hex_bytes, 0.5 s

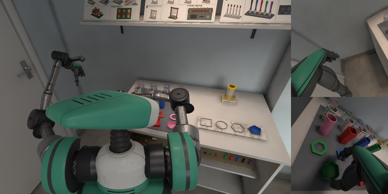R -118 723 817, 0 100 -1, 61 1 79, 67, tips 15 6 125, 24 87 125, 7 88 125, -10 40 66, -21 39 60. L -441 498 901, 0 100 0, 1 0 -100, 96, tips 15 12 123, 21 -106 124, 4 -106 125, -13 -107 122, -28 -104 102. Base. Camera 784, -3 59 81, 100 5 0

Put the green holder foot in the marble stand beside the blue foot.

8187F787B80080080046D800800800800800800800800800800800800800800800800800800800800800000800800800800800800800800800800800800800800800800800800
